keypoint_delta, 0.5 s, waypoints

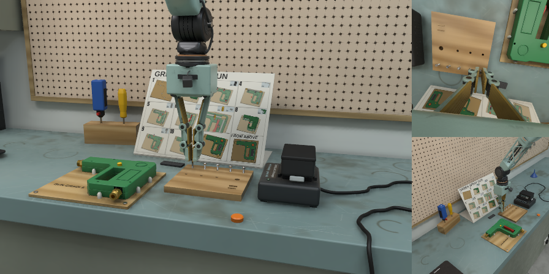R -34 288 993, 0 100 0, -97 0 26, 8. Camera 349, 0 24 97, 100 -1 0

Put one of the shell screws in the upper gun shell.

R427454493491500502505499499
